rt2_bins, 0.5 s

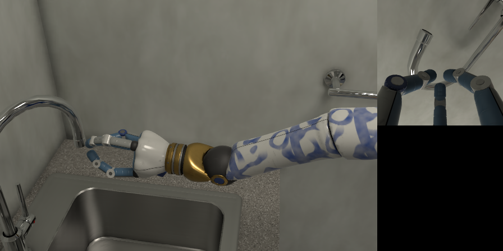R 661 485 1159, 74 67 0, -67 74 1, 13, tips 0 -15 146, 12 7 146, -13 7 146. Camera 9 716 1696, 66 -46 -59, -57 -82 -1

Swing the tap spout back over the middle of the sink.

0 132 123 128 128 128 138 171 128 114 128 141 135 128 116 135 128
